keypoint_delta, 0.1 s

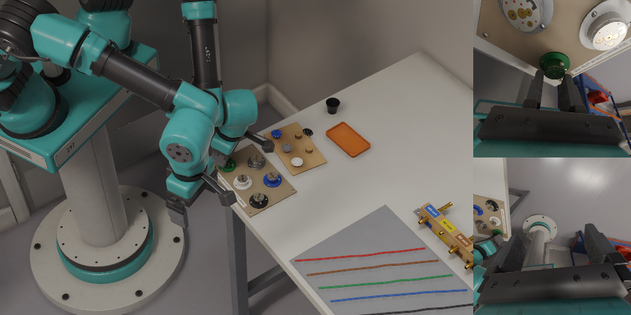R -127 1242 990, 0 100 0, -53 0 -85, 94. L -85 1463 1314, -24 97 10, -42 -1 -91, 27. Camera 1499, -2 75 67, 100 3 0

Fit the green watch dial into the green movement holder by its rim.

R500500500 L500500500494500486506500514
